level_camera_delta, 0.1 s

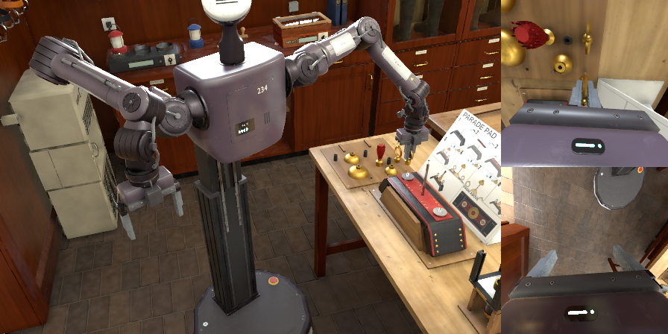R -265 653 753, 0 100 0, 81 0 59, 110. L 551 983 1439, 0 100 1, 98 0 19, 9. Base. Camera 1061, -4 57 82, 100 7 0

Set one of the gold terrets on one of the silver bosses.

R500500500500500500500 L500462485500499501491 B500500500
